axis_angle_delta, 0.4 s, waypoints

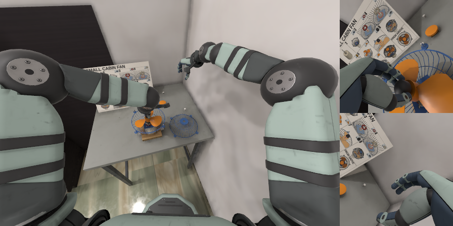R 699 -58 300, 19 9 -98, 84 49 21, 48, tips 13 8 105, 20 69 105, 5 69 105, -9 34 55. L 525 130 161, 1 1 -100, -88 -48 -1, 20, tips 13 -21 104, 20 -54 105, 5 -54 105, -9 -36 47. Base. Camera 134 2 620, 66 1 -75, 2 -100 0

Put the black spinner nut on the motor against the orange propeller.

right position: 0.0 0.0 0.0; rotation: -0.99 -0.16 -0.01 0.1; gripper: 4.9; thumb: 0.0 -0.1 0.0; index: 0.0 0.0 0.0; middle: 0.0 0.0 0.0; ring: 0.0 0.0 0.0
left position: 0.0 0.0 -0.2; gripper: 0.6; thumb: 0.1 -1.3 -0.3; index: -0.1 0.7 -0.2; middle: 0.0 0.6 -0.2; ring: 0.0 0.0 0.0
base: 0.0 0.0 0.0
